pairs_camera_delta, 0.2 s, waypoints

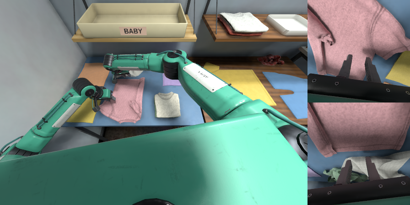R -205 -207 785, 19 9 98, -98 6 19, 32. L -276 -23 666, 18 21 96, -98 7 17, 30. Base. Camera 646, 0 -50 -87

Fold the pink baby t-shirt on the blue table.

R: position x=-56 y=+7 z=+5 rotation rx=+4.2 ry=-8.0 rz=+2.3 | L: position x=-56 y=+7 z=+7 rotation rx=+2.1 ry=-7.3 rz=+2.6 | base forward=+0 left=+0 turn_left=+0.0
